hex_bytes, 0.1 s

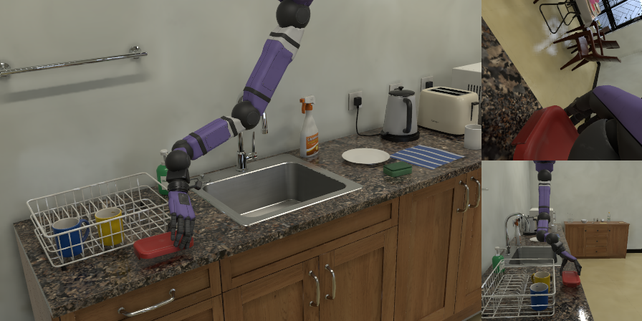R -231 734 1402, -37 91 -19, 51 3 -86, 92, tips 13 -8 122, 21 100 120, 4 98 123, -13 92 119, -28 92 103. Base. Camera 786, -2 34 94, 100 6 0

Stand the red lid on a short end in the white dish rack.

77A8367408057D587D2AE800800800800800800800800800800800800800800800800800800
